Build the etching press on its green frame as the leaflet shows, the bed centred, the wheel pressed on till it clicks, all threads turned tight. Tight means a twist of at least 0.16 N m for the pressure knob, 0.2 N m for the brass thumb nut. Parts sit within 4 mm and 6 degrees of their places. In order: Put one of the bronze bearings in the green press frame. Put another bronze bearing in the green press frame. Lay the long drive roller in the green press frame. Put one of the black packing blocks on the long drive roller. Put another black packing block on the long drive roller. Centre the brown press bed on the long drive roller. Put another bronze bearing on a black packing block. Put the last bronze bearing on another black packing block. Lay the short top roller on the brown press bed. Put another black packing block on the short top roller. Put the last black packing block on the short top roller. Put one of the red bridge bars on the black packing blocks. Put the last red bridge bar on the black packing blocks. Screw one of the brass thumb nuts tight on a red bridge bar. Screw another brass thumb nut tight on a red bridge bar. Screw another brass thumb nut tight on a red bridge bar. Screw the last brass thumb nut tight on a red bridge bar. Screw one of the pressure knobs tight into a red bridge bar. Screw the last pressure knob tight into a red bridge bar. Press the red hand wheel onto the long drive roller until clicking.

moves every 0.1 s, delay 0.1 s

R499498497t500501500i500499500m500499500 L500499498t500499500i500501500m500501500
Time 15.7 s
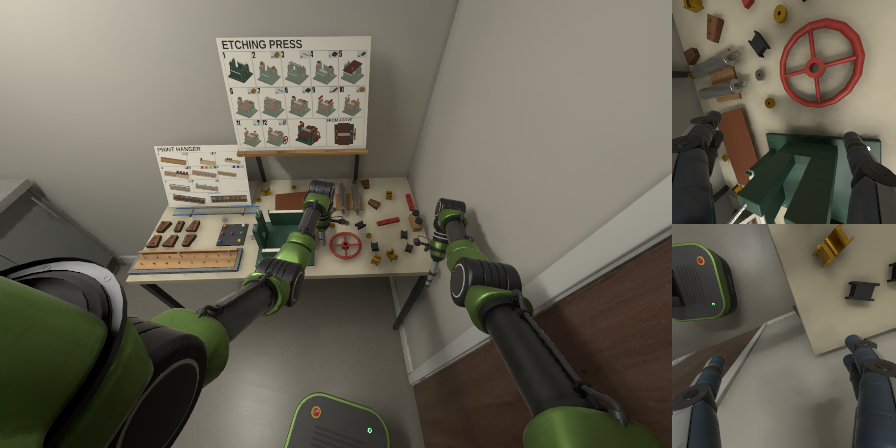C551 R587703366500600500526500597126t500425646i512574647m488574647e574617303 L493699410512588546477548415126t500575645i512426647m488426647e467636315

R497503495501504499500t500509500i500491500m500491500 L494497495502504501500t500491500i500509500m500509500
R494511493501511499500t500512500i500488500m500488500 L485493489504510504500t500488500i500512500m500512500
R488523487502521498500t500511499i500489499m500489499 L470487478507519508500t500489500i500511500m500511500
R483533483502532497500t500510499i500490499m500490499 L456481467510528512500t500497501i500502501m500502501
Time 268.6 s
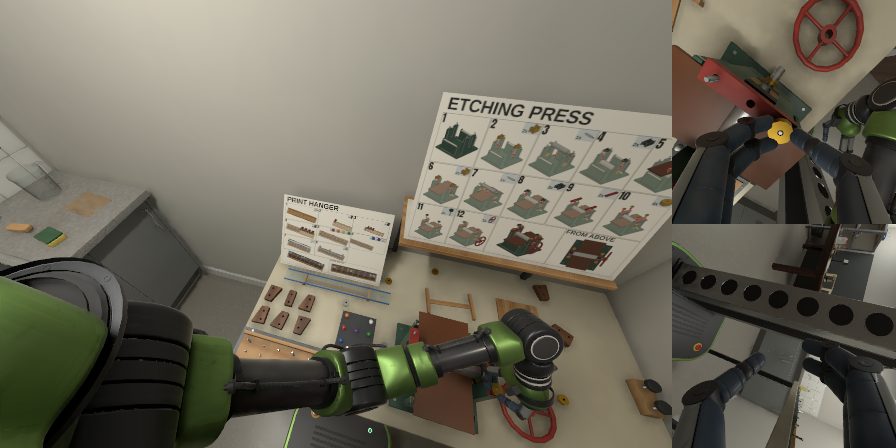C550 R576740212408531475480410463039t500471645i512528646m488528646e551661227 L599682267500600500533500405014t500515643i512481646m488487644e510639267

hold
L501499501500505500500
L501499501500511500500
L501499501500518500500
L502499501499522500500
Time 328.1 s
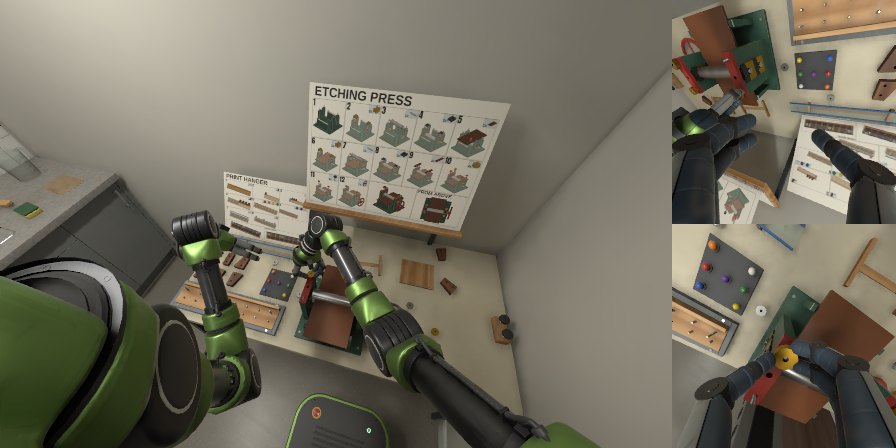C550 R479696354502600498594499533016t500483644i512516645m488516646e531637283 L432667357547586520418533547060t500539645i512462646m488463646e446660269

hold
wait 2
R501501499500501500500t500508497i500493497m500492497
R502501499t500503499i500497499m500497499
R506500500501501501500t500499500i500501500m500501500
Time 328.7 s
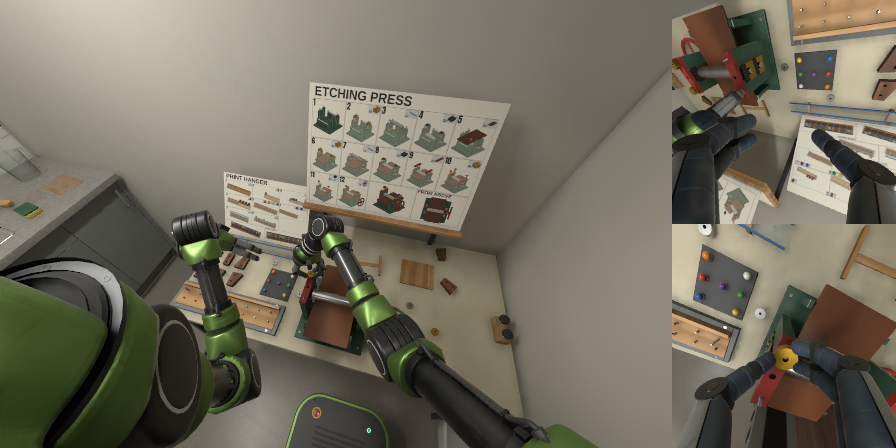C550 R479696354502600498596499526016t500483644i512516645m488516646e532639281 L432667357547586520418533547060t500539645i512462646m488463646e446660269

R511499503502500502500t500498500i500502500m500502500
R513499515t500497500i500504500m500503500
R510499526t500498499i500505500m500505500
R488499525t500499500i500506501m500506501
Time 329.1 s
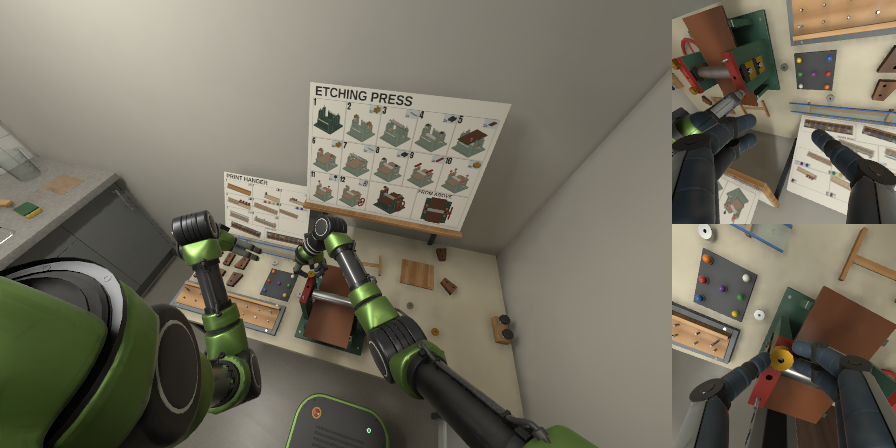C550 R481696355500600499597500526025t500476645i512518645m488518646e534639281 L433667357547586520418533547060t500539645i512462646m488463646e446660269

R469499512m500505501
R475499488i500503501m500504501
R495499467t500499500
R509499451501500500500
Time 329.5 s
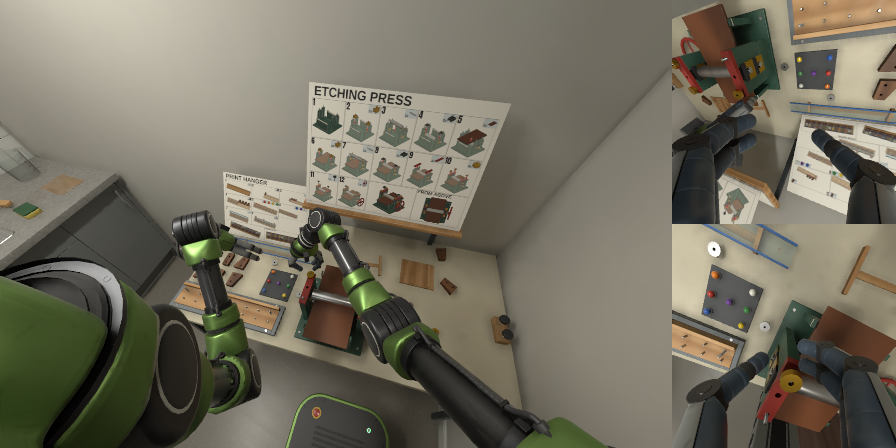C551 R474696360500600499597500526032t500475645i512523646m488523647e528632286 L432667357547586520418533547060t500539645i512462646m488463646e445660268

R512499445i500501500
R522499466m500493498
R533500493m500497499
R524500519
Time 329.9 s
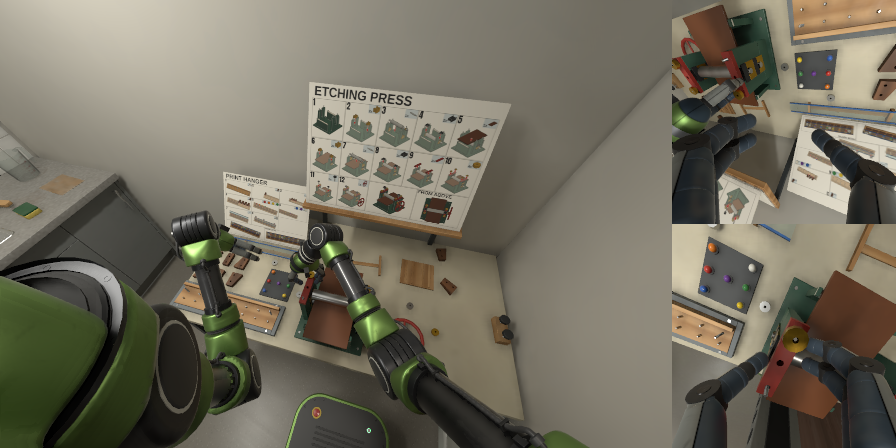C551 R478696346500600500596500526036t500474645i512529647m488526647e534645273 L432667357547586520418533547060t500539645i512462646m488463646e445660269

R505500531
R495500537
R494499537
R481498529t500504500
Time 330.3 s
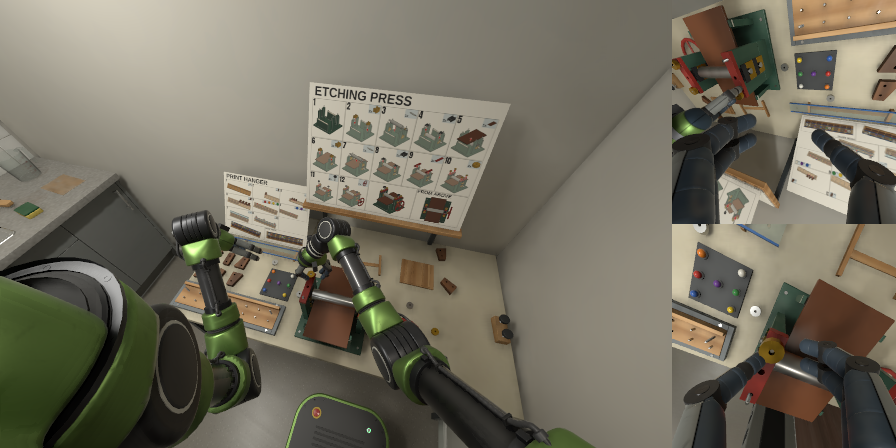C550 R482696354500600499596500526037t500470646i512525647m488525646e534641280 L432667357547586520418533547060t500539645i512462646m488463646e446660270

R467498512t500505500
R475498487t500502500
R496499467
R509499451
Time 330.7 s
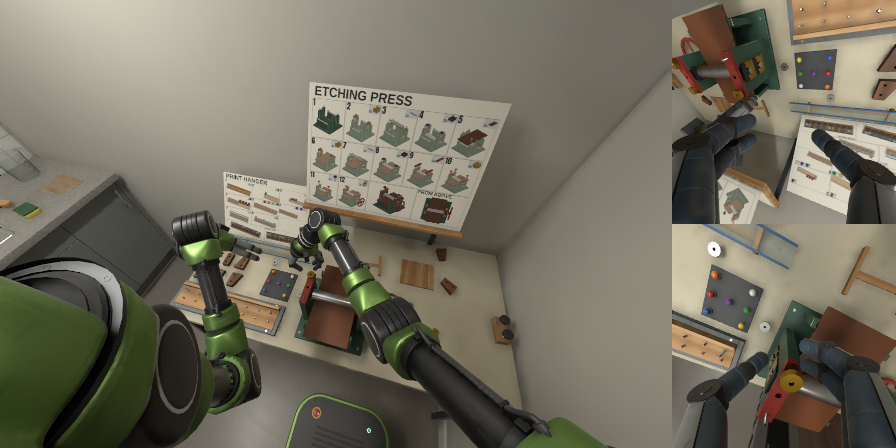C551 R475696360500600499597500526033t500474646i512525647m488525646e529632286 L432667357547586520418533547060t500539645i512462646m488463646e446660268

R511500445t500499500
R522499466m500494499
R533500493i500493499
R524499519
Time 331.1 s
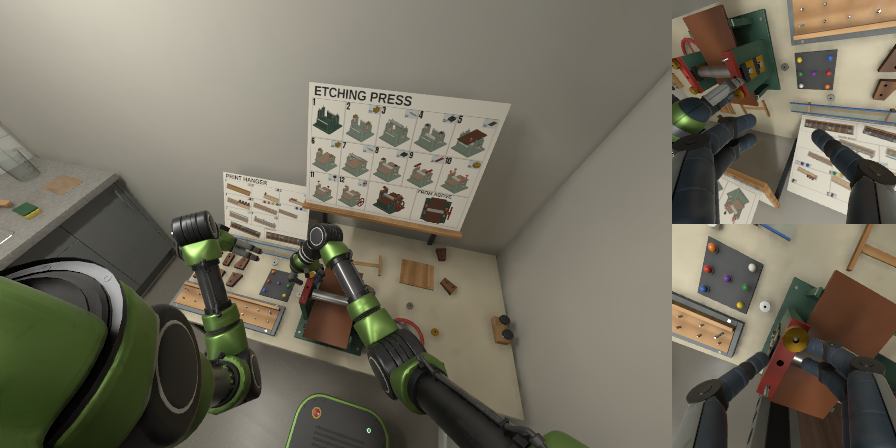C551 R478696346500600500596500526036t500474646i512529647m488525646e533645273 L432667357547586520418533547060t500539645i512462646m488463646e445660269

R505500531i500499500m500500501
R495500537m500501500
R494500537
R481498529t500504499 L501499498
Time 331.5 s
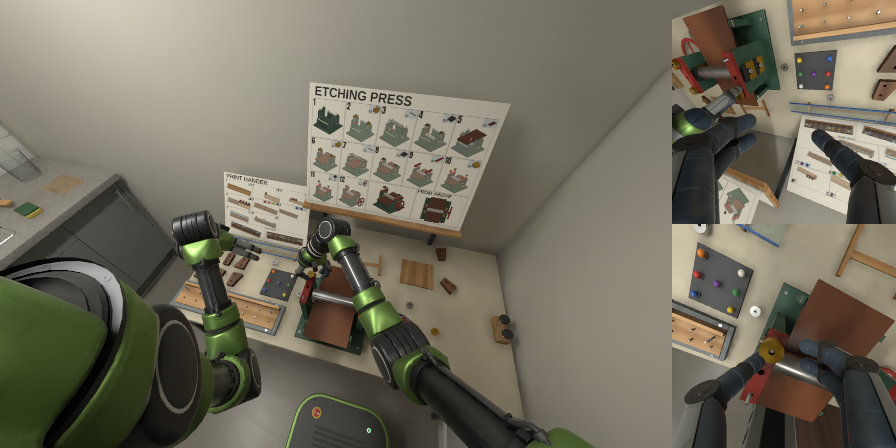C550 R482696354500600499596500526038t500470646i512525647m488525647e534641280 L432667357547586520418533547060t500539645i512462646m488463646e446660270

R467499512t500506499
R475498487t500502500
R496499466m500499500
R509499451
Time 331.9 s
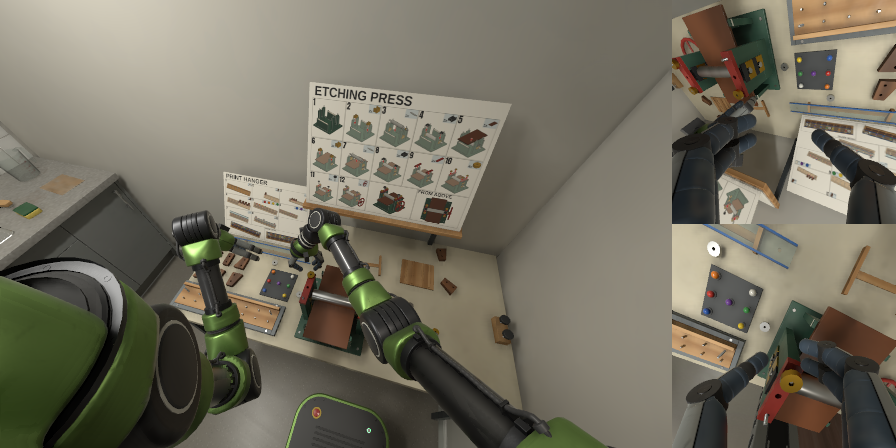C551 R475696360500600499597500526034t500474645i512525647m488526646e529632286 L432667357547586520418533547060t500539645i512462646m488463646e446660268

R511499446
R522499467m500494499
R533500494i500493499
R524500519i500495499
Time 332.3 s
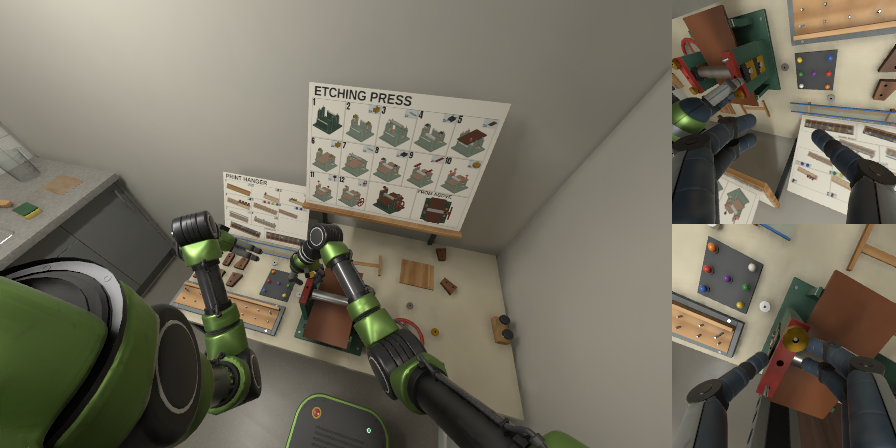C551 R478696346500600500597500526036t500474646i512529647m488525647e533645273 L432667357547586520418533547060t500539645i512462646m488463646e445660269

R505500531i500498500
R495500536
R494499537
R481498529t500504499
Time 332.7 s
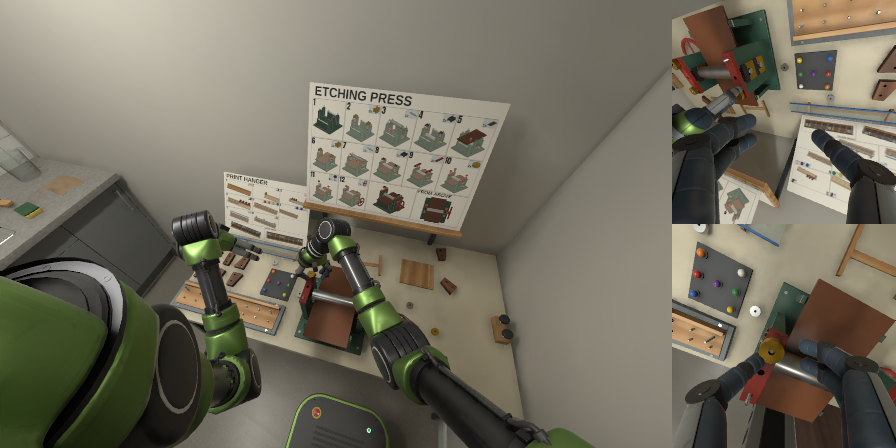C550 R482696354500600499596500526037t500470646i512525647m488525646e534641280 L432667357547586520418533547060t500539645i512462646m488463646e446660270

R467498513t500505499i500501500
R475498487
R496499467
R509499451t500499500
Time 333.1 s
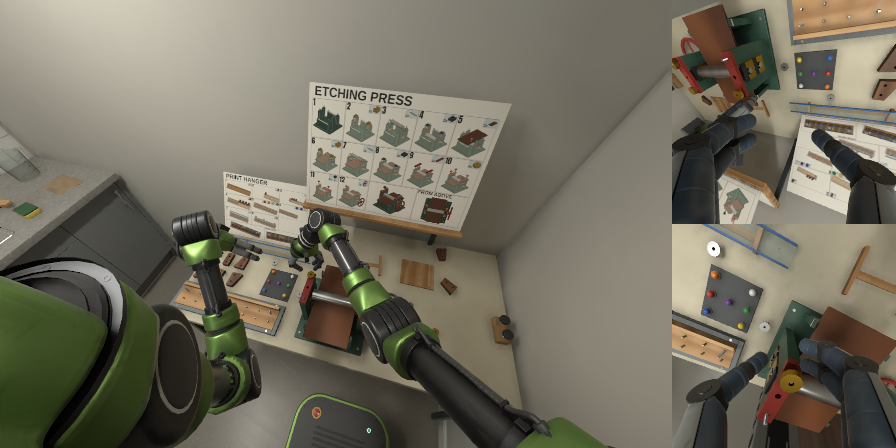C551 R475696360500600499597500526034t500474646i512525647m488525646e529632286 L432667357547586520418533547060t500539645i512462646m488463646e446660268

R511500445
R521499466
R533500494i500493499
R524499520i500495499
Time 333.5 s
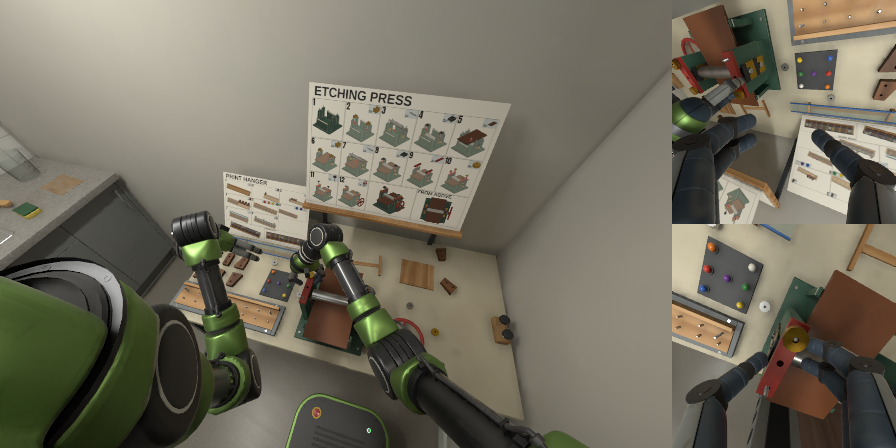C551 R478696346500600500597500526037t500473646i512529648m488525647e533645273 L432667357547586520418533547060t500539645i512462646m488463646e445660269

R505500531t500501500i500498499
R495500536
R494499537t500501500
R481499529
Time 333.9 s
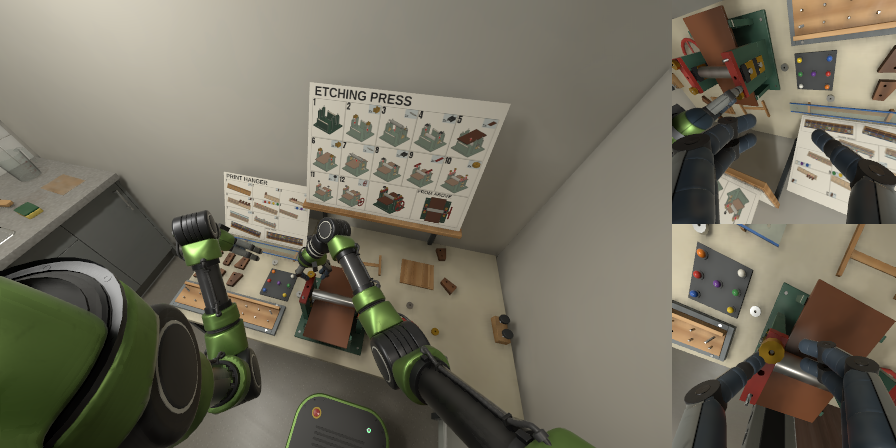C550 R482696354500600499596500526037t500470646i512524646m488525646e534641280 L432667357547586520418533547060t500539645i512462646m488463646e446660269

R467499512t500505499
R475499487
R496498466t500501500
R509499451
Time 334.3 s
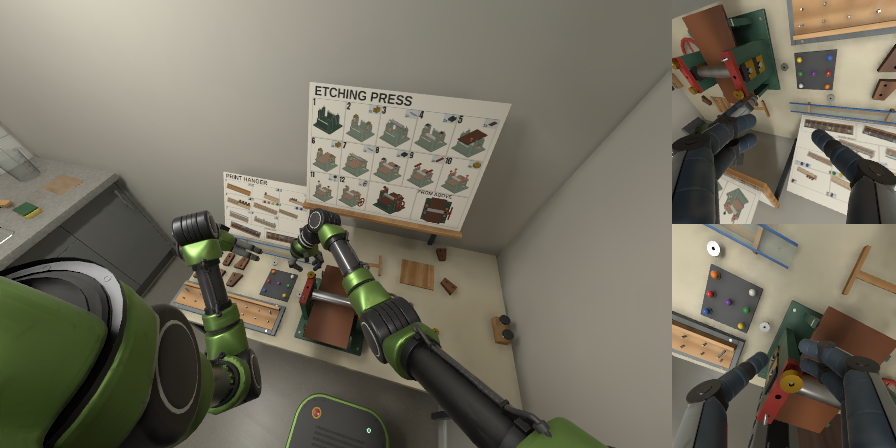C551 R475696360500600499597500526033t500474645i512524646m488525646e529632286 L432667357547586520418533547060t500539645i512462646m488463646e446660268

R511500445t500499500
R522499466
R533500493
R524499519
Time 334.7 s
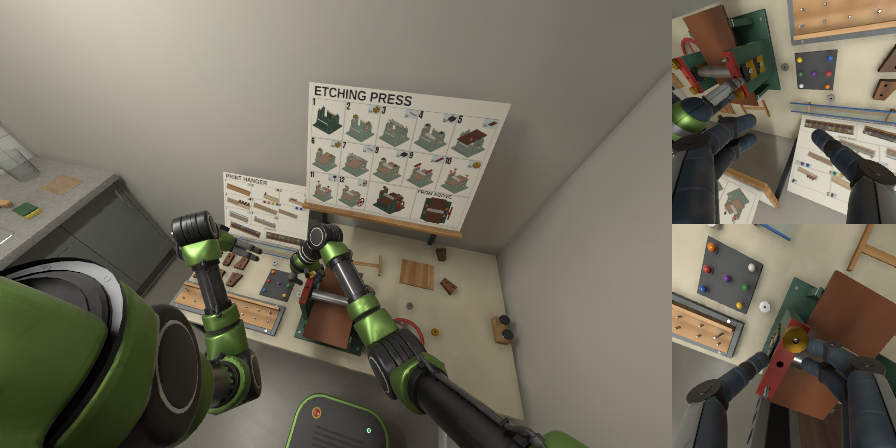C551 R478696346500600500596500526036t500474646i512529647m488525647e533645273 L432667357547586520418533547060t500539645i512462646m488463646e445660269

R505500531
R495500537
R494499537
R481498529t500504499
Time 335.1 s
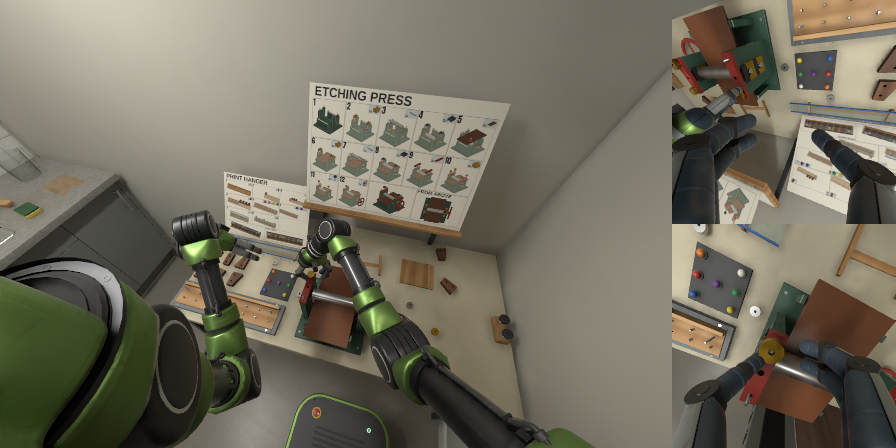C550 R482696354500600499596500526038t500470646i512525646m488525646e534641280 L432667357547586520418533547060t500539645i512462646m488463646e446660270

R467499512t500506499
R475499487t500502500
R496499466
R509499451
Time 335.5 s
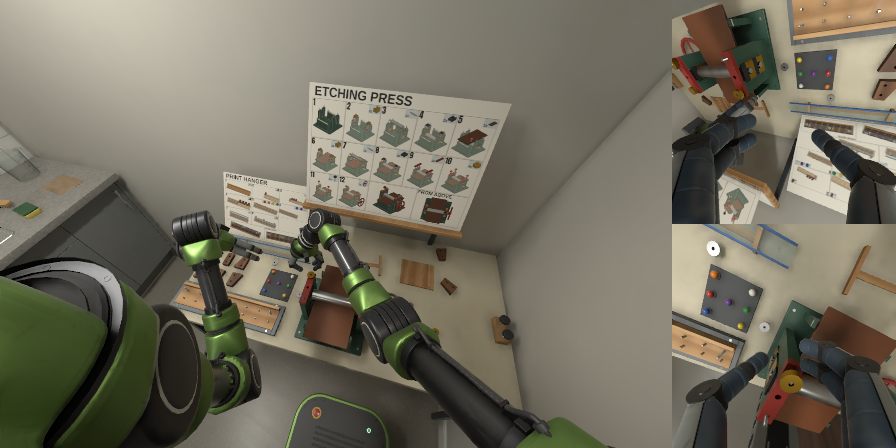C551 R475696360500600499597500526033t500474645i512525646m488525646e529632286 L432667357547586520418533547060t500539645i512462646m488463646e446660268

R511499446
R521499467
R532500493
R524499519
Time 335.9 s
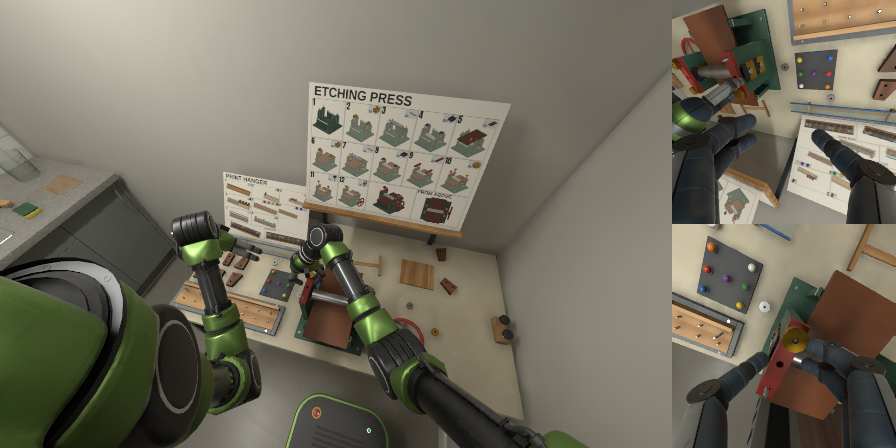C551 R478696346500600500597500526036t500474646i512529647m488525647e533645273 L432667357547586520418533547060t500539645i512462646m488463646e445660269

R505500531i500499500
R496500537
R494499537
R482498529
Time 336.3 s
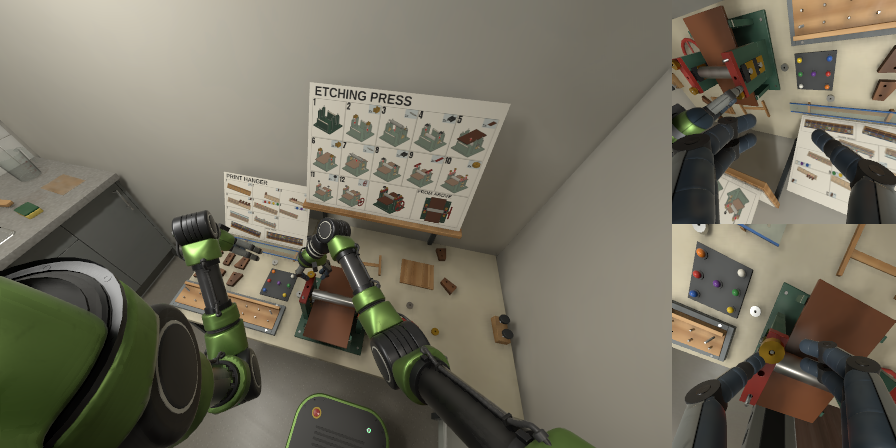C550 R482697354500600499596500526037t500470646i512525646m488525646e534640280 L432667357547586520418533547060t500539645i512462646m488463646e446660270

R465498514t500505499
R464498502
Rt500501500
Rt500499500
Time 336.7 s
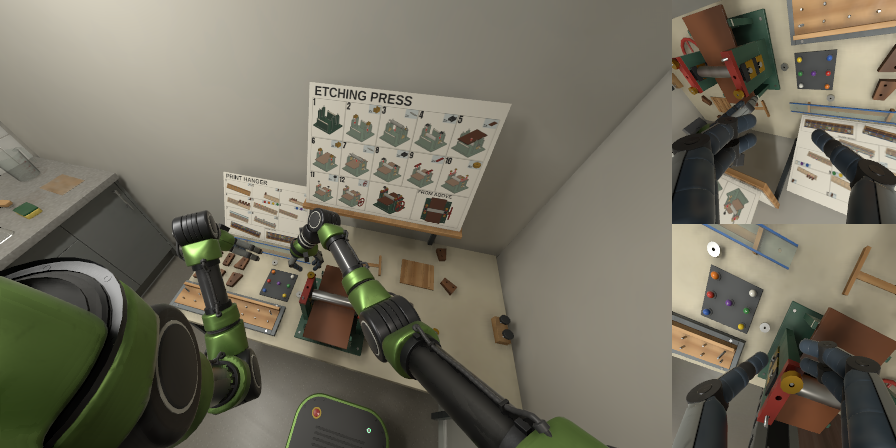C551 R474696361500600499597500526034t500474645i512525646m488525646e528631287 L432667357547586520418533547060t500539645i512462646m488463646e446660268

R498499498t500499500
hold
hold
hold
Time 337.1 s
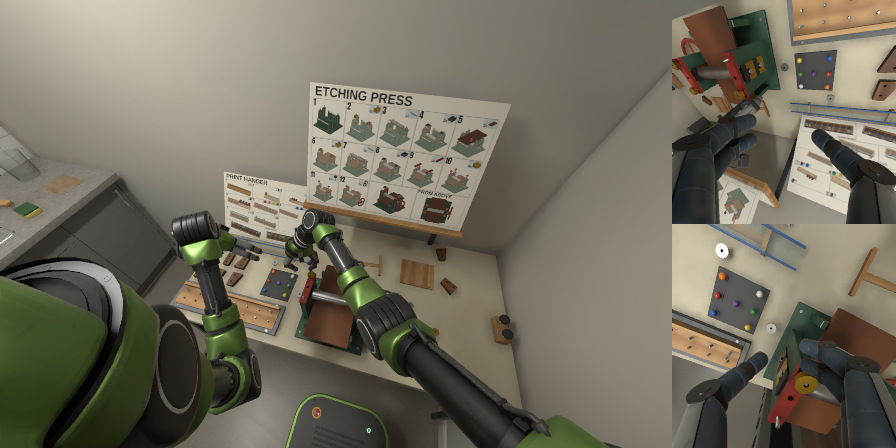C550 R472696361500600500597500526034t500474645i512525646m488525646e527630288 L433667357547586520418533547060t500539645i512462646m488463646e446660269

R511499483
R520499467
R520500450
R515501443m500498500
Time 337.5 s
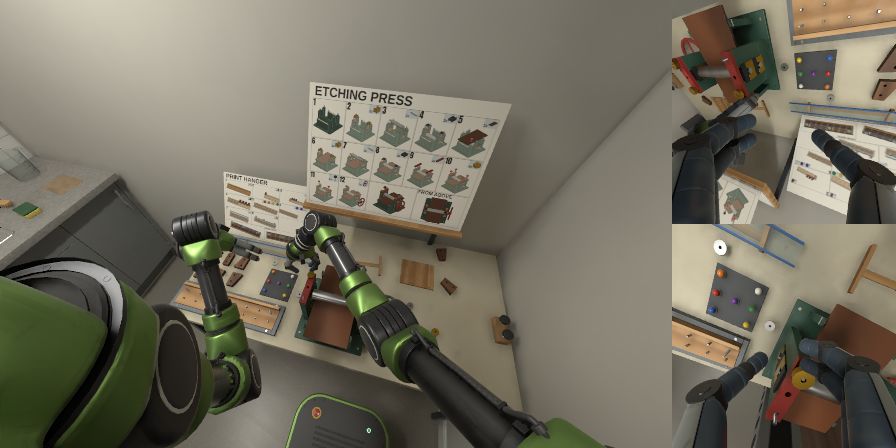C551 R474696358500600501597500526035t500474645i512525646m488527647e529635284 L433667357547586520418534547060t500539645i512462646m488463646e446660268

R522499464m500493499
R533499492i500494499
R524499519m500499500
R505500532
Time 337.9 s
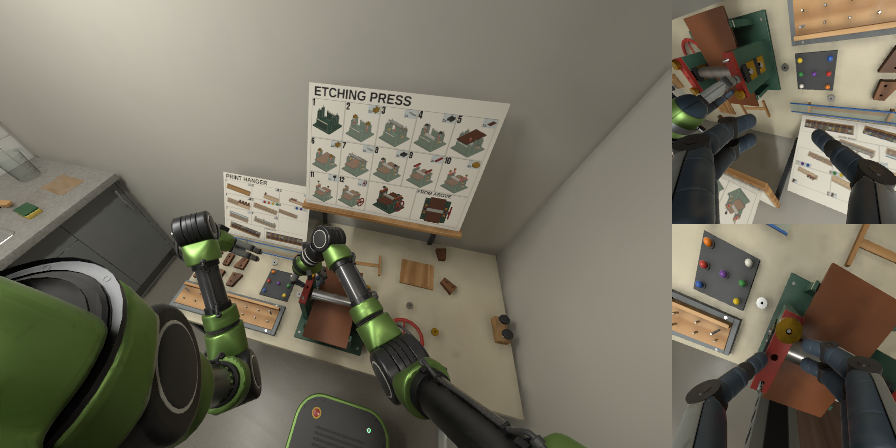C550 R481696347500600501597500526035t500474645i512526647m488525647e535645273 L432667357547586520418533547060t500539645i512462646m488463646e445660270

R495500537
R494500537
R481499528t500504499
R467499512t500506499
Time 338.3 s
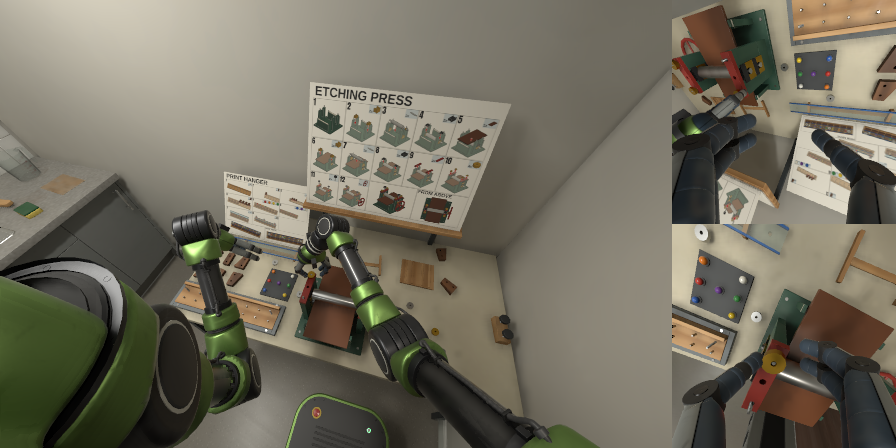C550 R482696357500600499596500526038t500470646i512525646m488525647e534638282 L432667357547586520418533547060t500539645i512462646m488463646e446660269

R475498487t500502500
R496498467
R509499451
R511499446
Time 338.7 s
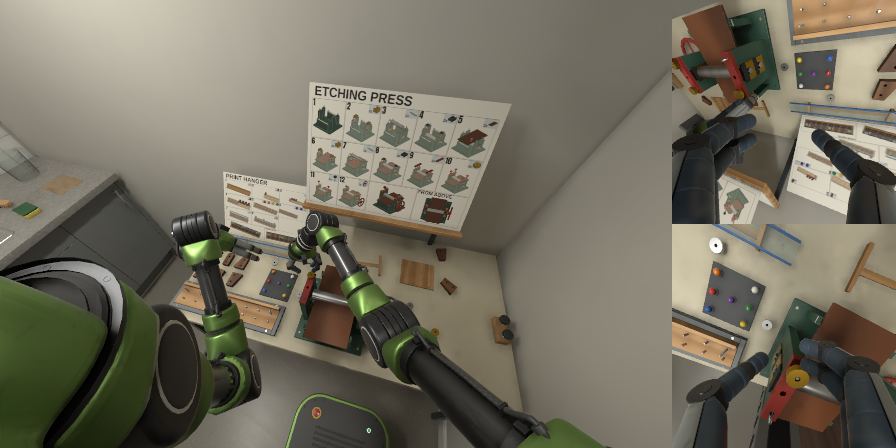C551 R475696357500600500597500526035t500474645i512525646m488528647e530635283 L433667357547586520418533547060t500539645i512462646m488463646e446660268

R522499466m500494498
R533500493m500498499
R524499519i500495499
R504500531i500498500
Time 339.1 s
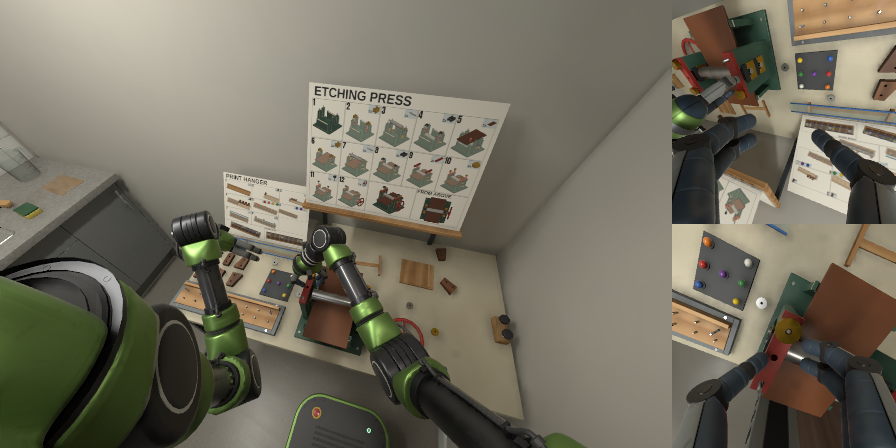C550 R481696347500600500597500526034t500474646i512526647m488525646e535645273 L432667357547586520418533547060t500539645i512462646m488463646e446660269

R495500537
R494499537
R482498529
R467498512t500505499i500501500
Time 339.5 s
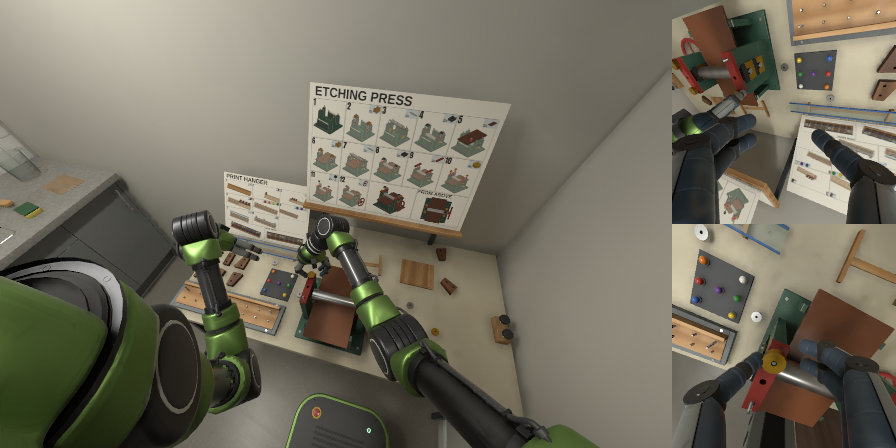C550 R482697357500600499596500526038t500470646i512524647m488525646e534638283 L432667357547586520418533547060t500539645i512462646m488463646e446660269

R475498487
R496498467t500501500
R509499451t500499500
R511500445t500499500
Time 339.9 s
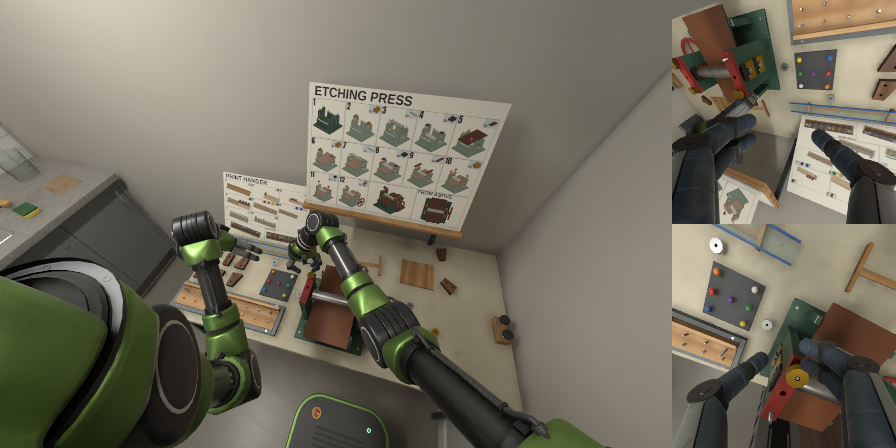C551 R475696357500600500597500526035t500475645i512525647m488528647e530635283 L433667357547586520418533547060t500539645i512462646m488463646e446660268

R521500466m500494499
R533500494i500493499
R524499520m500499500
R504500529i500498500
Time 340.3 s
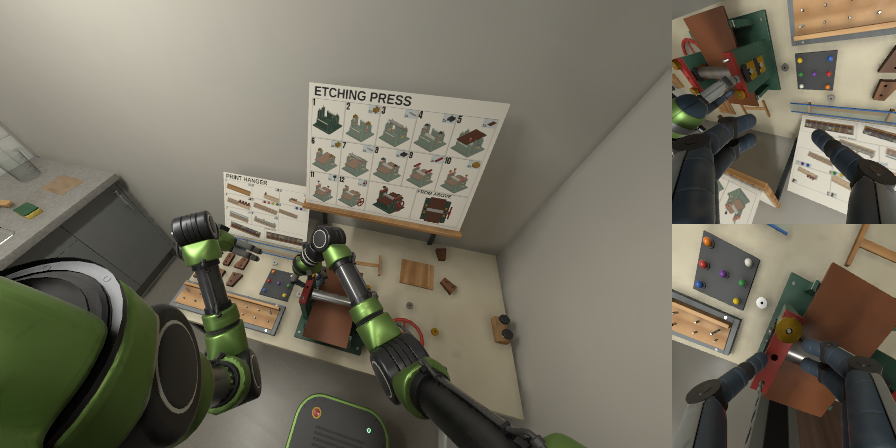C550 R481696347500600500597500526035t500474645i512527647m488525646e535645273 L432667357547586520418533547060t500539645i512462646m488463646e446660270

R487500521
R483499509500499500500
R488498501501494500500t500503500
R494498497501488500500t500502500
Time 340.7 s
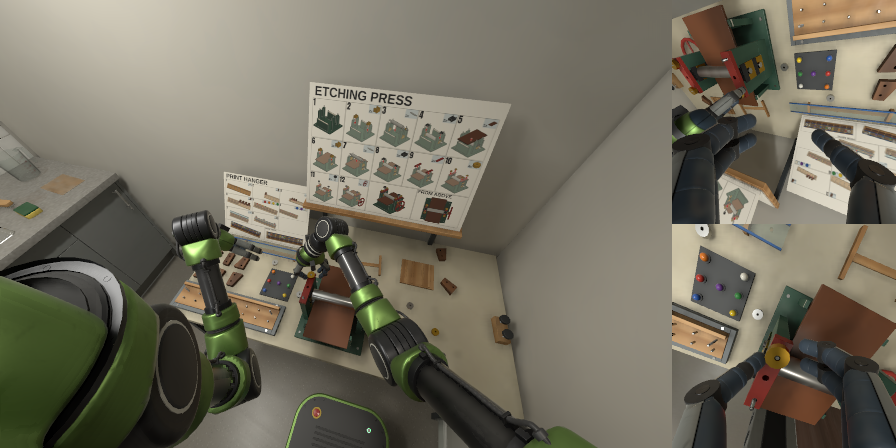C551 R481697354500600499596500526035t500472646i512525647m488525646e533640279 L432667357547586520418533547060t500539645i512462646m488463646e446660269

R499499497501482500500
R501501497500478500500
R501501498500482500500
hold
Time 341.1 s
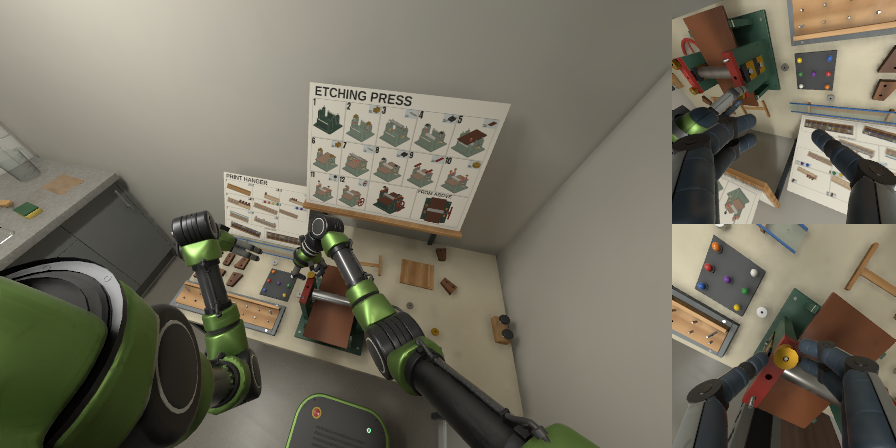C550 R479697353500600500591500542033t500474646i512525647m488525646e531638282 L432667357547586520418533547060t500539645i512462646m488463646e446660269

hold
hold
hold
hold
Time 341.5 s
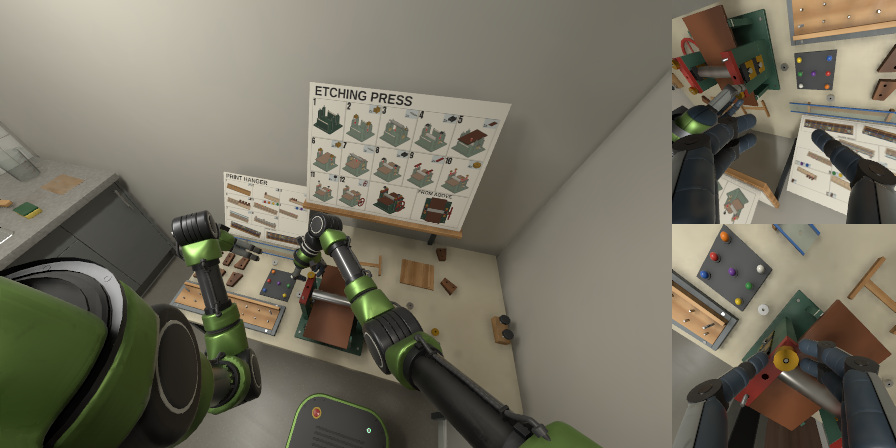C551 R479697353500600500586500550033t500474646i512525647m488525646e531636283 L432667357547586520418533547060t500539645i512462646m488463646e446660269

hold
R501499499500501500500t500509500i500491500m500492500
R501499499500502500500t500504499i500497499m500498500
Rt500514495i500489497m500489497
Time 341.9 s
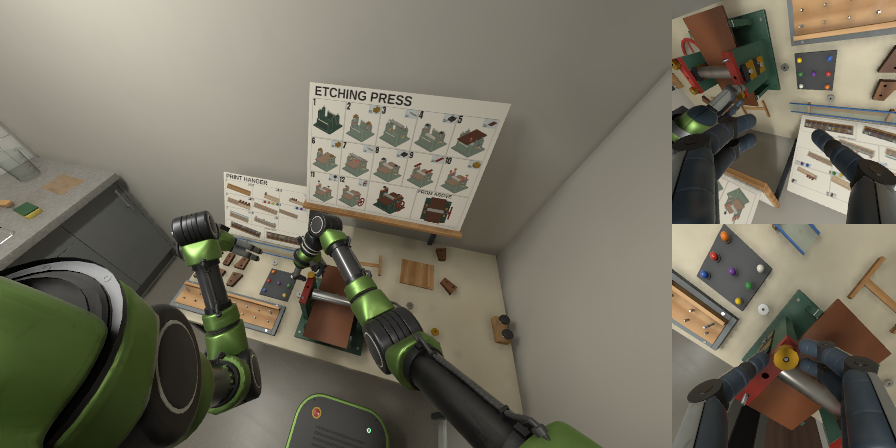C550 R479697353500600500586500550030t500476646i512523647m488523646e531636283 L432667357547586520418533547060t500539645i512462646m488463646e446660269

R501499499500502500500t500505500i500495500m500495500
R501499499500502500500t500498501i500502501
R501499499500503500500t500507498i500494498m500496499
R501500498500508500500t500521490i500484493m500486494
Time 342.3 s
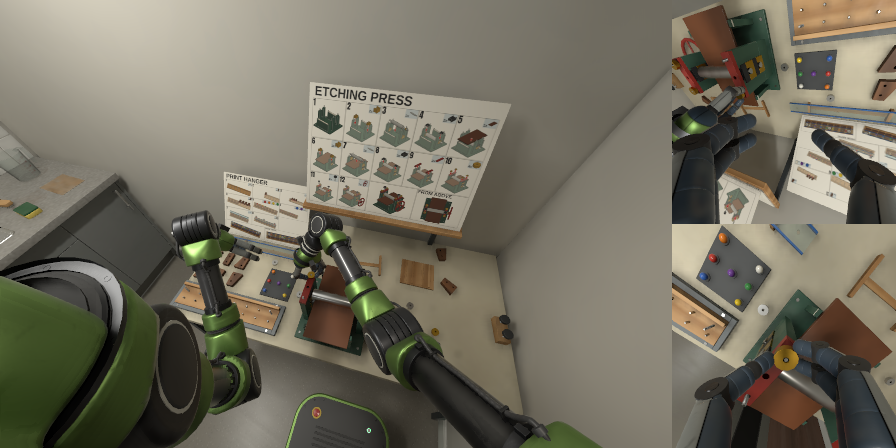C550 R479697353500600500588500548020t500481645i512519647m488518647e531636283 L432667357547586520418533547060t500539645i512462646m488463646e446660269

R500500498500514500500t500524487i500481492m500483492
R500499499500522500500t500521490i500484494m500486494
R501498499500529501500t500521491i500483494m500484494
R501498499501532501500t500521490i500482493m500483493
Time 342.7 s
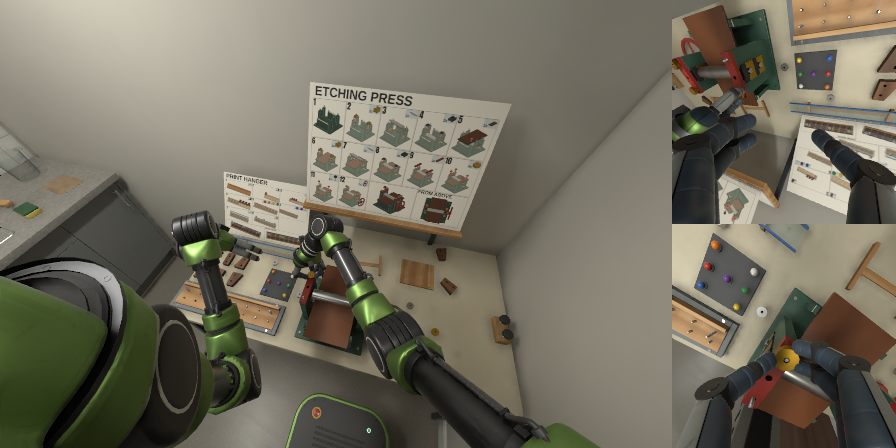C551 R479697353501600500593499536015t500484643i512517645m488516645e532638281 L433667357547586520418533547060t500539645i512462646m488463646e446660269

R501498499501530501500t500522490m500482493
R501499499501521500500t500524488i500480492m500481492
R501498499500512500500t500525486i500479491m500480491
Rt500527485i500477490m500478490
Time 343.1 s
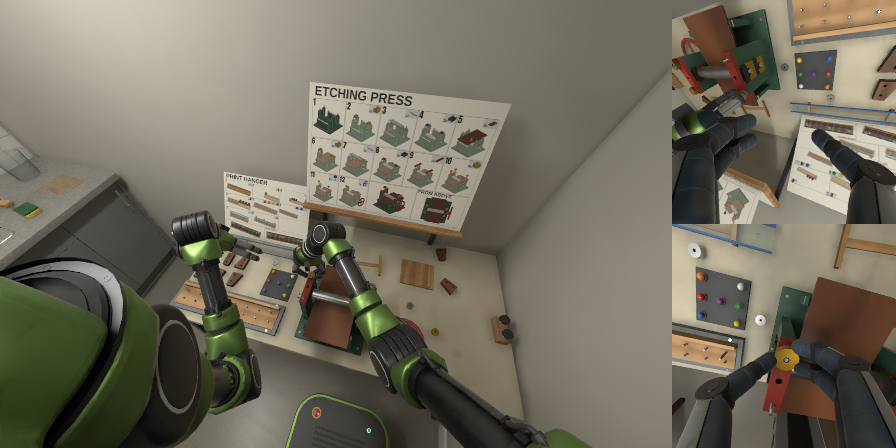C550 R479697354500600500600500504015t500484644i512517645m488516645e534643276 L432667357547586520418533547060t500539645i512462646m488463646e446660269

Rt500528485
Ri500477490m500477490
Rt500528484
hold
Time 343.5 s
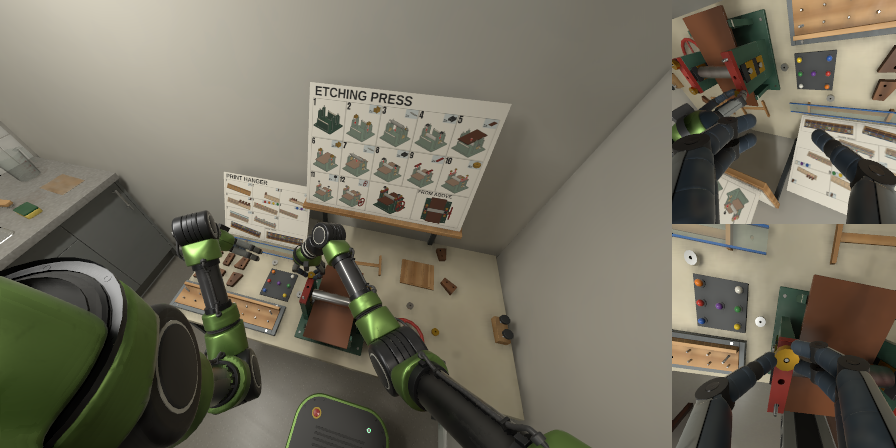C551 R479697354501600500600499500014t500484643i512516645m488516645e534643275 L433667357547586520418533547060t500539645i512462646m488463646e446660269

hold
R501498498500504501500
R501498498500510501500
R501498499500517500500
R501498499501522500500
R501498499501524500500
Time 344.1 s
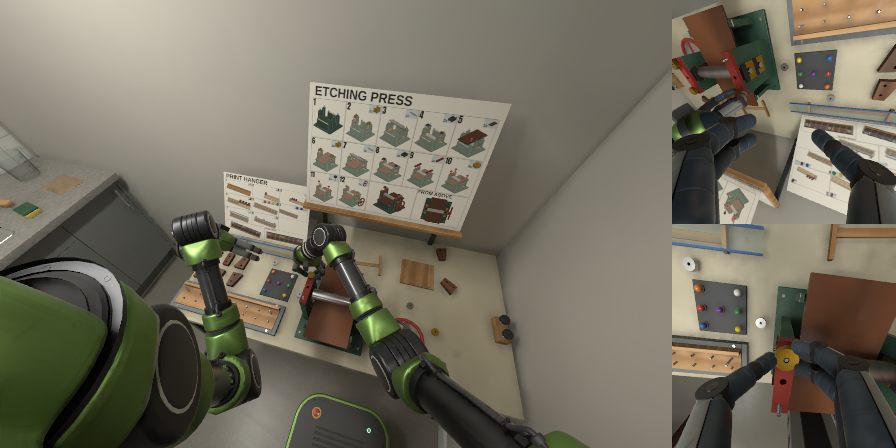C551 R479697353500600499600500491014t500484643i512516645m488516645e534644274 L433667357547586520418533547060t500539645i512462646m488463646e446660269

R501498499501523501500
R501498499500516501500
hold
hold
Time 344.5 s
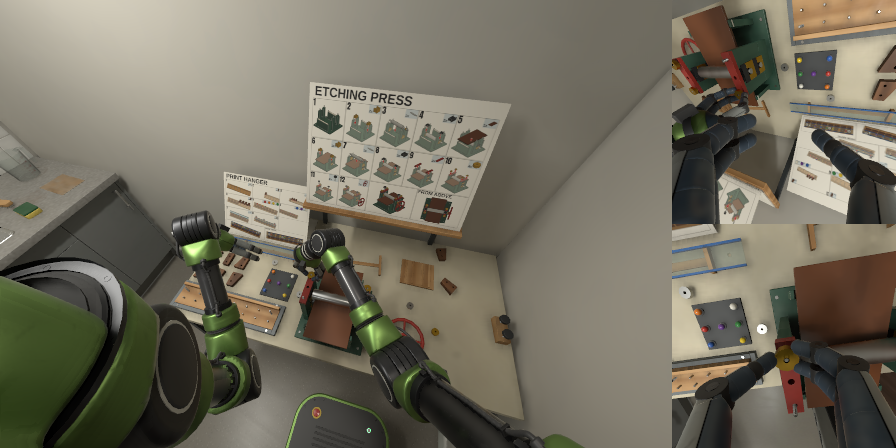C550 R479697354500600500594500467014t500484643i512516645m488516645e535646271 L432667357547586520418533547060t500539645i512462646m488463646e446660269

R501498498501501500500
hold
hold
hold
